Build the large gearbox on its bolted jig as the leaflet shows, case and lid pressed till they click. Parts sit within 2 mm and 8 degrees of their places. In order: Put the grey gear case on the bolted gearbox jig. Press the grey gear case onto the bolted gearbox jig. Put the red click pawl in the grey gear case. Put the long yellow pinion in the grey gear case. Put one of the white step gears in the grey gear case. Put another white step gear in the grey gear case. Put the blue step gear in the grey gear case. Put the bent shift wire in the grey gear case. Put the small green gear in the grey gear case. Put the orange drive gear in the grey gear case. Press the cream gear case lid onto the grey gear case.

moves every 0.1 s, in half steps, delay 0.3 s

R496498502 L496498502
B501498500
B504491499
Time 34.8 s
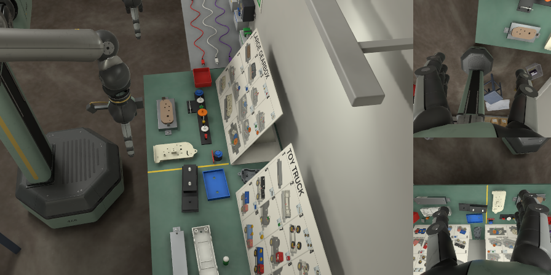C553 R436748439499600501482499598126t500425645i523574647m500574647r477574647e367651424 L433741559500600500518500402126t500576645i523426647m500426647r477426647e393649621

R498498500 B509482497
B513473495
L504502494 B517465494
B520458494
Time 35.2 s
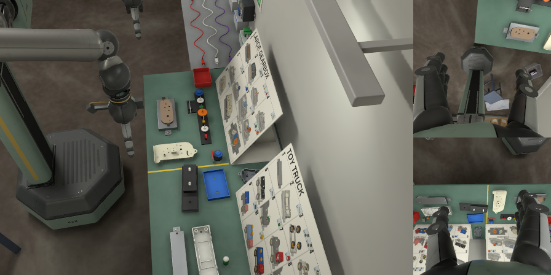C553 R438747436499600500482500598126t500425645i523574647m500574647r477574647e369651421 L434740556500600500517500402126t500576645i523426647m500426647r477426647e396649617

B522452493
B524448492
B526444491
B527443491
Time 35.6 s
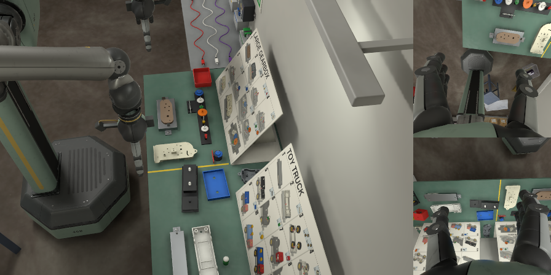C553 R448748417499600501484499599126t500425645i523574647m500574647r477574647e378651404 L447741537499600500515500401126t500576645i523426647m500426647r477426647e409649599

B527441491
B527442491
B526445491
B525448491
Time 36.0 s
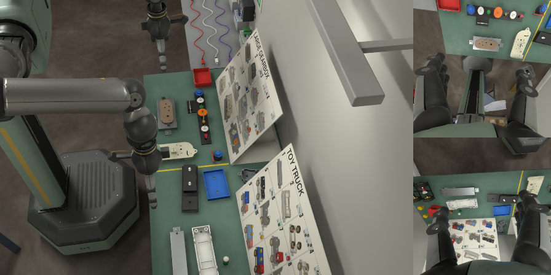C553 R459748391499600501487499599126t500425645i523574647m500574647r477574647e390651379 L462741510500600500513500401126t500576645i523426647m500426647r477426647e426649574

B522453493
B518460494
B515467495
B512476496
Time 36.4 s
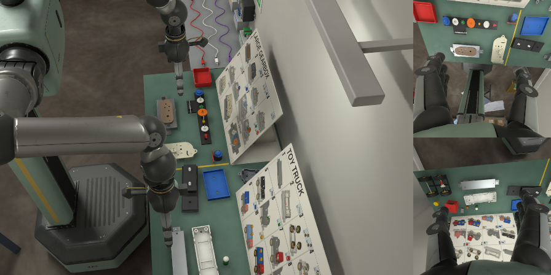C553 R470749366499600501490499599126t500425645i523574647m500574647r477574647e400651357 L476741486499600500510500401126t500576645i523426647m500426647r477426647e441649551

B508484497
L496498506 B504492499
hold
hold
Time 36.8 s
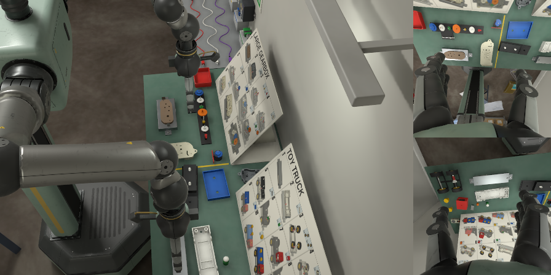C553 R475748354499600501491499600126t500425645i523574647m500574647r477574647e404651346 L482741473500600500509500400126t500576645i523426647m500426647r477426647e448649539

hold
hold
hold
R498502500 L498502500
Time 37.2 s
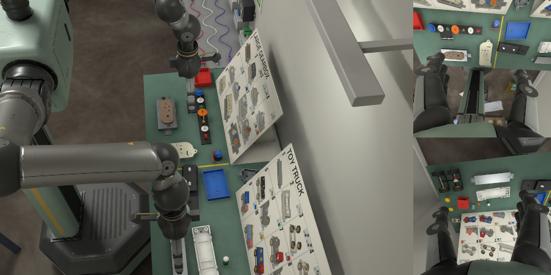C553 R475748354499600500491499600126t500425645i523574647m500574647r477574647e405651345 L482740474500600500509500400126t500576645i523426647m500426647r477426647e448649539

R498510504e504512502 L498512504e500514498
R496524504e504530502 L496526504e500532498
R496540504e504544502 L496540504e502546496
R498548502e506548500 L498550502e504550496
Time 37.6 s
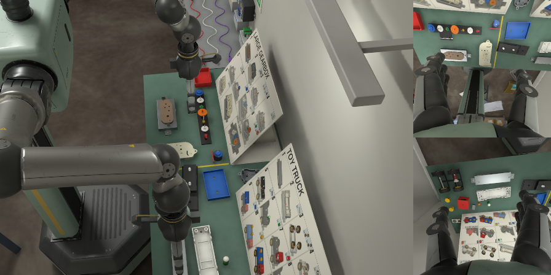C553 R475749354499600501491499600126t500425645i523574647m500574647r477574647e405652345 L482742473500600500509500400126t500576645i523426647m500426647r477426647e448650538

R498550500e508548500 L498552500e504548496
R498542500e506542500 L498544500e502544496
R496538502e504540502 L496540502e502544496
R496534502e504538502 L496534504e500540496
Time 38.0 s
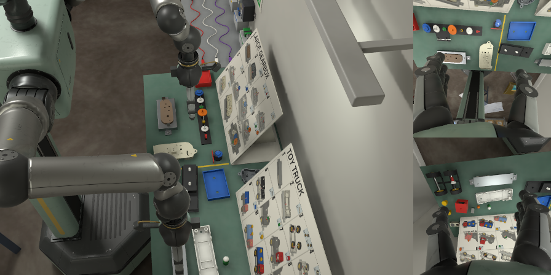C553 R475760354499600501491499600126t500425645i523574647m500574647r477574647e405662345 L482752473500600500509500400126t500576645i523426647m500426647r477426647e449660538

R498526502e502536504 L498526504e498536496
L498510502
hold
hold
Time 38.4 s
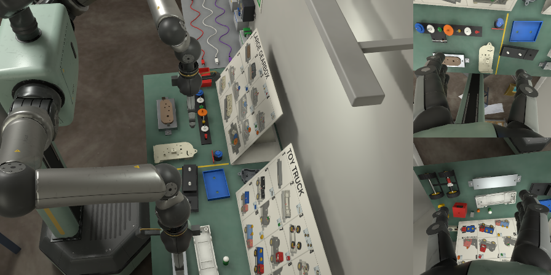C553 R475768354499600501491499600126t500425645i523574647m500574647r477574647e405671345 L482760473500600500509500400126t500576645i523426647m500426647r477426647e449669539

hold
R496500502
hold
Ri500505498r500505498
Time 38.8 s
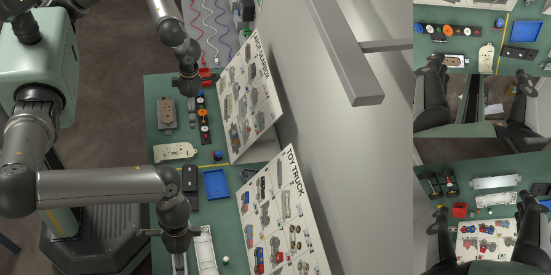C553 R475768354499600501491499600126t500425645i523574647m500574647r477574647e405671345 L482760473500600500509500400126t500576645i523426647m500426647r477426647e448669539

Ri500514493r500514493
Ri500523487r500523487
hold
Ri500513491r500513491
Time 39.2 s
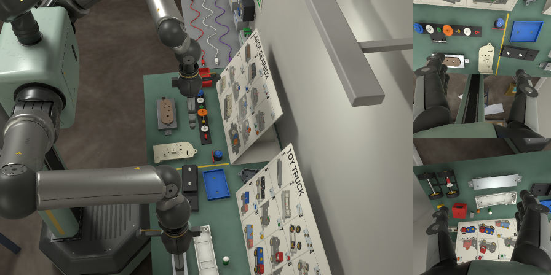C553 R475768354499600501491499600126t500425645i523578645m500574647r477578645e405671345 L482761473500600500509500400126t500576645i523426647m500426647r477426647e448669539

Ri500509493r500509493
hold
hold
hold
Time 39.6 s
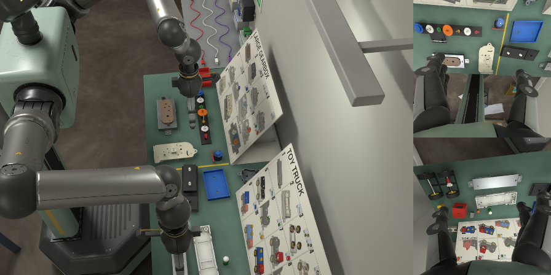C553 R475768354499600501491499600126t500424645i523598633m500574647r477598633e405671345 L482761473500600500509500400126t500576645i523426647m500426647r477426647e448669539

hold
R496498500500502500500
R494498500500504500500
R492498498502506498500
R490498496502506498500
R488498494504508498500
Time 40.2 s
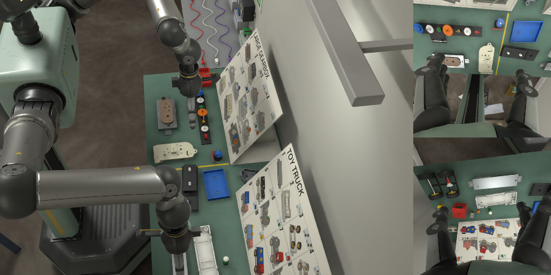C553 R475768354499600501492499600126t500424645i523602629m500574647r477602629e405671345 L482761473500600500509500400126t500576645i523426647m500426647r477426647e448669539

R488500496504512498500
R486500496504514498500e486508494
R486502496504514498500e486506494
R484502496506514498500
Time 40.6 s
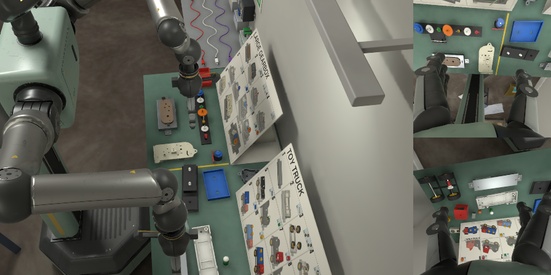C553 R473768353500600503497497600126t500424645i523602629m500574647r477602629e401674343 L482761473500600500509500400126t500576645i523426647m500426647r477426647e448669539

R484504498508516498500
R484506500508516498500
R484508502508518498500
R484510506510518500500
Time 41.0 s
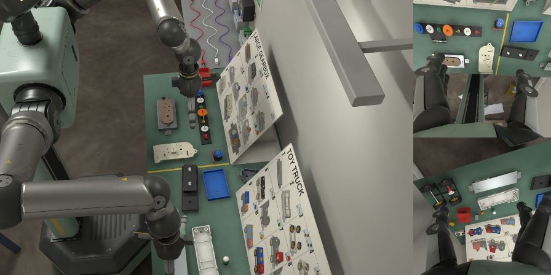C553 R471769352502600507508493599126t500424645i523602629m500574647r477602629e396676341 L482761473500600500509500400126t500576645i523426647m500426647r477426647e448669539

R484512510512518500500e482530487
R486514514512518500500e482538485
R489516518512518500500e486540484
R493516524514518500500e490540486
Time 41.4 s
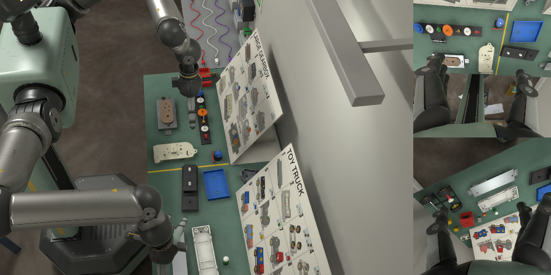C553 R468771352504599513520487597126t500424645i523602629m500574647r477602629e392680339 L482761473500600500509500400126t500576645i523426647m500426647r477426647e448669539

R495516530514518500500e490546486
R497516536516516502500e496544488
R499514540516514502500e500544490
R503514544514514502500e504548490
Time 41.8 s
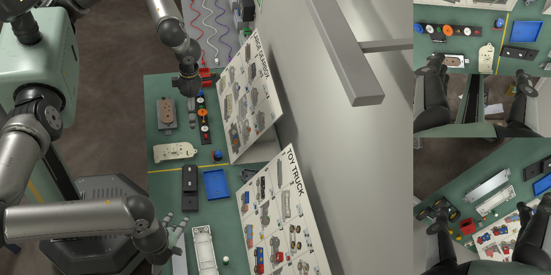C553 R466775357508597523535476591126t500424645i523602629m500574647r477602629e387690335 L482761473500600500509500400126t500576645i523426647m500426647r477426647e448669539

R505512548514512502500e508548492
R507510552516510504500e514544494
R510508558516510504500e518546495
R512506560514508506500e526542497
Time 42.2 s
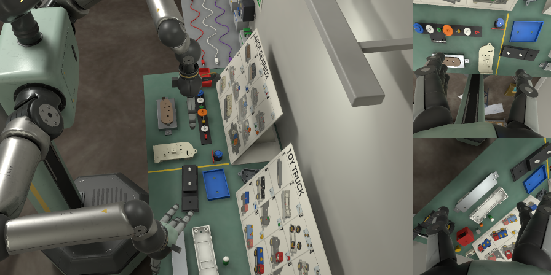C553 R467779366509594533545467583126t500424645i523602629m500574647r477602629e387699333 L482760473500600500509500400126t500576645i523426647m500426647r477426647e448669539

R516502562512506506500e534534499
R514500562510506506500e536532501
R512496562508506506500e536528503
R508496558506504506500
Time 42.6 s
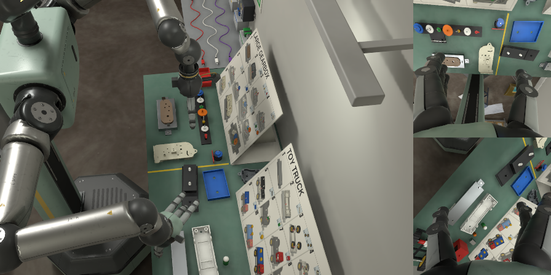C553 R470781378508590542552460576126t500424645i523602629m500574647r477602629e392707332 L482761473500600500509500400126t500576645i523426647m500426647r477426647e448669539

R506498556504502508500
R503498552502502508500e540516507
R503494546498504508500e540504509 Le500500496
R503492542496504508500e540500511
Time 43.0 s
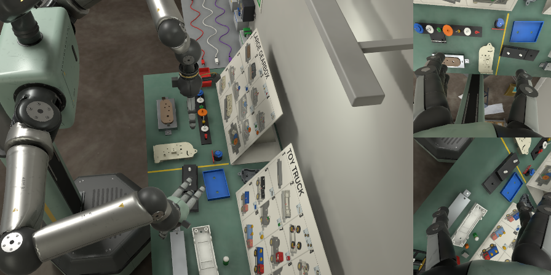C553 R472780391506588547557459571126t500424645i523602629m500574647r477602629e399712333 L482761473500600500509500400126t500576645i523426647m500426647r477426647e448669539

R503486542494504508500e546492513 Le500504496
R503486536492502508500e544486511
R503488528492502506500e538484513
R501486522490504506500e534478513
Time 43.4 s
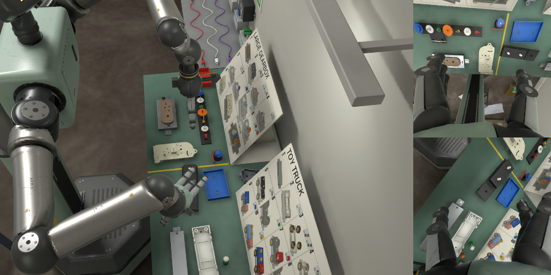C553 R473780400501589546561463571126t500424645i523602629m500574647r477602629e407712335 L482761473500600500509500400126t500576645i523426647m500426647r477426647e448669538

R501486518488504504500e532474513
R502484512488504502500e528474513
R502482506486506502500e526470513
R500482502486506502500e524466515
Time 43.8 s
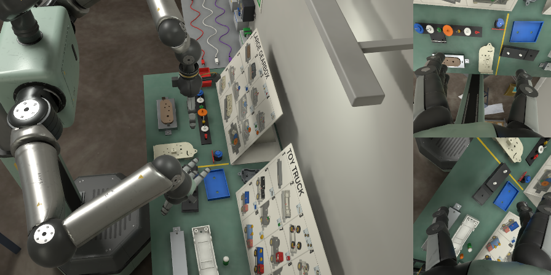C553 R474777405497592539564471571126t500424645i523602629m500574647r477602629e415708338 L482761473500600500509500400126t500576645i523426647m500426647r477426647e448669538

R500484498486506502500e520466513
R500482494486508500500e516462516
R500480492484508500500e514464512
R500480490486508500500e512464514
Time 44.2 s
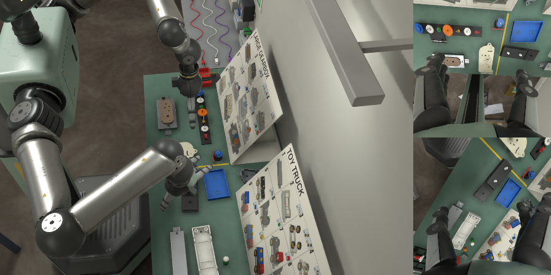C553 R475774406497595530567480571126t500424645i523602629m500574647r477602629e419701340 L482761473500600500509500400126t500576645i523426647m500426647r477426647e448669538

R500482486486510498500e508466514
R502482484486510498500e504468510
R500482484488508498500e504470510
R498482484488508498500e502470510
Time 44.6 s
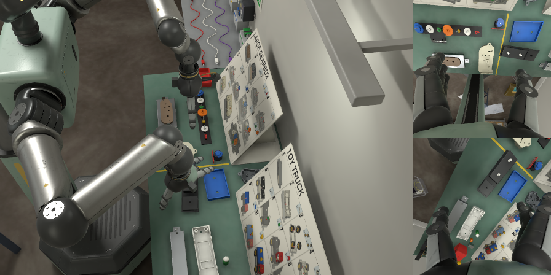C553 R475771403498598520572488568126t500424645i523602629m500574647r477602629e420694342 L482761473500600500509500400126t500576645i523426647m500426647r477426647e448669538

R498484486488508498500e502472510
R498484486490508498500e500476508
R500484486492508498500e498478506
R498488488494506498500e500482508
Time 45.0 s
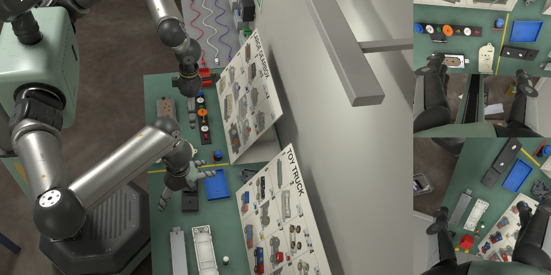C553 R476767399500599510576493564126t500424645i523602629m500574647r477602629e420688344 L482761473500600500509500400126t500576645i523426647m500426647r477426647e448669538

R498490490494506498500e500484506
R498490492494504498500e502488506
R498492494496504500500e502490506
R498494498498502500500
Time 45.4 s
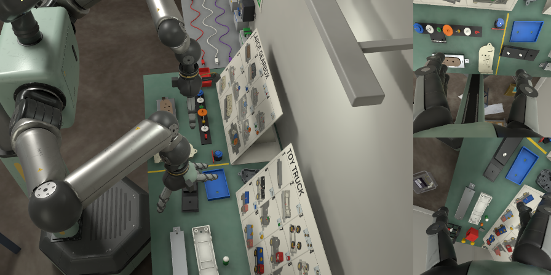C553 R476765396502600505579495561126t500424645i523602629m500574647r477602629e420684345 L482761473500600500509500400126t500576645i523426647m500426647r477426647e448669538

R498494500
hold
hold
hold
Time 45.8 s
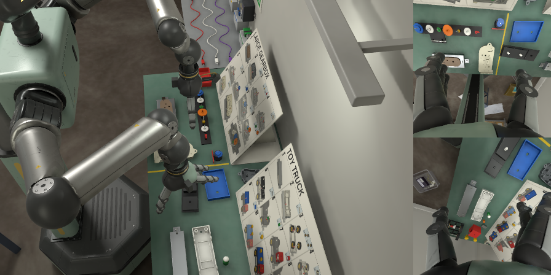C553 R476764394503600502581496559126t500424645i523602629m500574647r477602629e419682345 L482761473500600500509500400126t500576645i523426647m500426647r477426647e448669538

hold
hold
R496498504
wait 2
R496496502
hold
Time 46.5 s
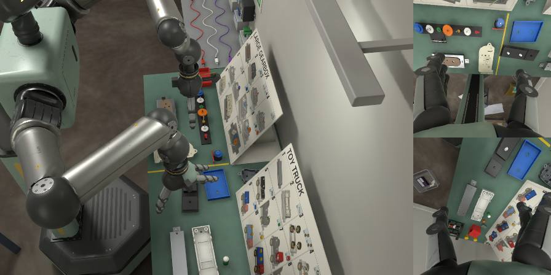C553 R476764394502600502581497559126t500424645i523602629m500574647r477602629e419682345 L482761473500600500509500400126t500576645i523426647m500426647r477426647e448669538

R500500506500502500500t500503500m500497500 L496500508500498500500t500497500i500503500m500503500r500503500
R506506516500506498500t500507500m500494500 L493500518500492500500t500493500i500507500m500507500r500507500e494488510
R517514534500512498500t500509500m500491500 L487502538500482500500t500490500i500510500m500510500r500510500e489484528
R530522553500520498500t500510500m500490500 L478504565500470500500t500489500i500510500m500510500r500510500e490494558
R538532573500528498500t500510500m500489500 L470508589500458500500t500490500i500510500m500510500r500510500e490506582
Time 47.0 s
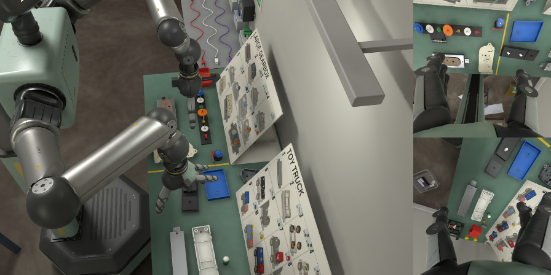C553 R476764395503600502582496558126t500426645i523602629m500572647r477602629e420682346 L482761474499600500510500401126t500574645i523428647m500428647r477428647e448668540

R546536585502532496500t500508500m500489500 L469508601500452500500t500492500i500510500m500510500r500510500e487510594
R548540587502534496500t500507499m500489499 L465510605502450500500t500494500i500511500m500511500r500511500e481510595
R548542587502534494500t500506499m500489499 L463510605502450500500t500494500i500511500m500511500r500511500e464494587
R548542585502534494500t500506500m500489500e576528564 L465508603502450502500t500494500i500511500m500511500r500511500e456492583
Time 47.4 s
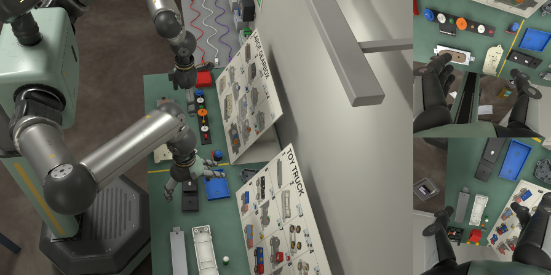C553 R483770407504600501590496543104t500438646i523602629m500559647r477602629e433678356 L477762489500600500535500406104t500562645i523441647m500441647r477441647e445668557

R548542581502532496500t500507500m500489500 L463506603500450502500t500493499i500504500m500504500r500504500e456506587
R552542571502528496500t500508500m500489500 L465508603500450502500t500492499i500504500m500504500r500504500e456520589
R556540556502520496500t500509500m500488500 L465510605502450502500t500491500i500503500m500503500r500503500e452522585
R555540536502514496500t500509499m500488500 L465512605502450502500t500499500e444524582
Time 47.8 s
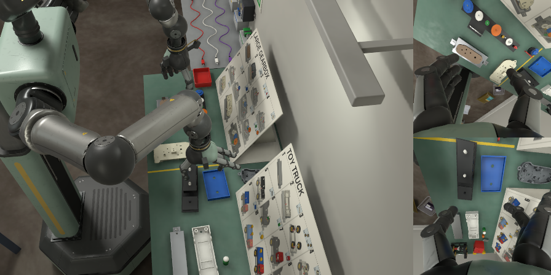C553 R494780426507600500598493519084t500444645i523602629m500546646r477602629e450682372 L470764512499600501568501426085t500556646i523453647m500453647r477453647e436668577

R551536519t500509500m500488500e533542537 L465508601502450502500t500489500i500509499m500509499r500509499e438526578
R548536509500502498500t500509500m500488500e529550529 L465508601502450502500t500500499i500501500m500501500r500501500e434532576
R548534505t500509500m500488500 L465508603502450502500t500497500e428526568
R550534503t500510500m500489500 L467510599502452502500t500499500e428518556
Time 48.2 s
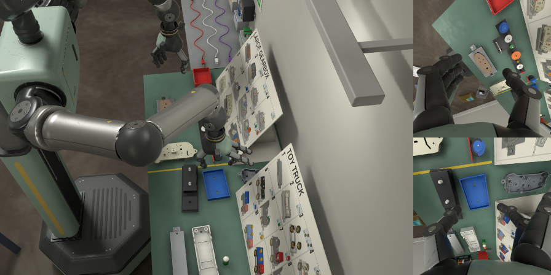C553 R507789437508600500600492505061t500453645i523602629m500533647r477602629e459688383 L463767535498600500590502457075t500549645i523456647m500456647r477456647e423673596

R550534503t500511500m500495500 L469508593502454500500e429522548
R542528503t500512500m500495500 L474506575502462500500t500499500e445528538
R532522501t500512500 L481504551500474502500e465524525
R520514499t500512500e511524518 L489502526500486502500
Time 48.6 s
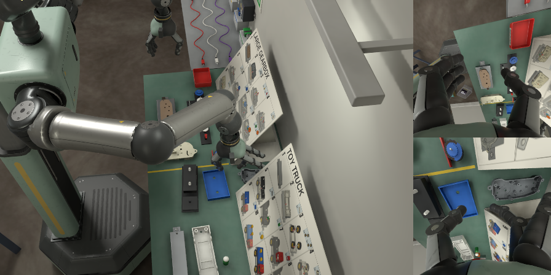C553 R518797438508600500600492504038t500463645i523602629m500519647r477602629e464695391 L455769557497600500600503493071t500546645i523458647m500458647r477458647e406679610

R508508498t500505499m500496499
Rt500511496i500498501m500482493r500498501
Rt500502500i500500499m500501500r500500499 L498496498
Rt500503501i500501499r500501499
